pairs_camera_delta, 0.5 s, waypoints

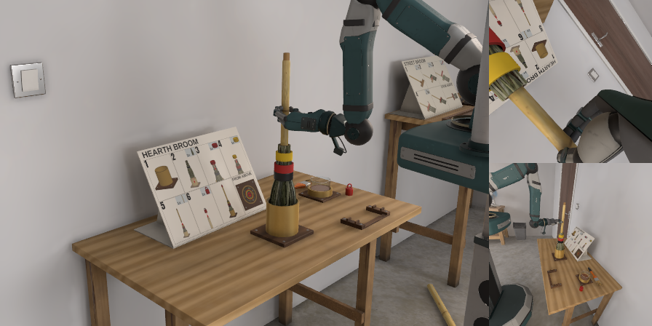R 117 -145 1577, -35 -41 84, -93 9 -35, 16, tips 9 29 124, 18 59 126, 4 60 125. Base. Camera 719, 0 -95 -30

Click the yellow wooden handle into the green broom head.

position x=+1 y=+13 z=+4 rotation rx=-0.4 ry=+0.1 rz=+0.4 grip=-15 thumb thumb_x=+7 thumb_y=+33 thumb_z=-13 index index_x=+2 index_y=-23 index_z=-10 middle middle_x=+1 middle_y=-10 middle_z=-5 | base forward=+0 left=+0 turn_left=+0.0
